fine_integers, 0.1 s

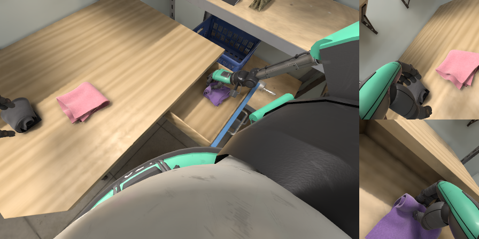R 385 -427 699, 19 7 -98, 91 35 20, 4, tips 15 40 123, 25 59 126, 3 60 126, -13 54 122, -28 53 109. L 425 265 954, 14 -2 -99, -98 16 -15, 62, tips 15 -9 125, 21 -86 126, 4 -86 126, -13 -86 122, -28 -88 109. Base. Head -30 62. Camera 97 -32 1294, 31 -23 -92, -50 -87 5
38520,-42701,69861,17039,24848,2523,423,1503,4035,12301,2487,5884,12628,344,6033,12605,-1256,5361,12239,-2783,5332,10893,42458,26490,95383,-19708,23195,-1706,6200,1511,-866,12474,2116,-8565,12563,365,-8568,12551,-1277,-8606,12172,-2756,-8815,10895,0,0,0,-5232,10819

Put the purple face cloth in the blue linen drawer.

38599,-42761,69680,17001,24783,2639,0,1957,6979,10818,2001,3870,11790,422,4946,12094,-1294,5189,12187,-2790,5325,10893,42436,26480,95405,-19708,23193,-1710,6233,1521,-922,12473,2113,-8585,12562,369,-8587,12554,-1274,-8626,12172,-2749,-8786,10912,2,-8,0,-5211,10792
